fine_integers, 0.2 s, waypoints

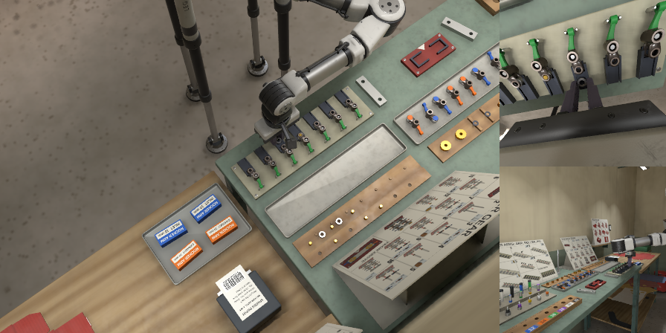R 587 -76 885, -1 0 -100, 22 -98 0, 16. Base. Camera 1161 -326 2236, -36 10 -93, 40 92 -5
58687,-7582,88491,-31221,-3493,130,1621,0,0,0

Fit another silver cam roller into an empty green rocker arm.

60391,-7197,88403,-31217,-3493,99,1309,-3,1,-1
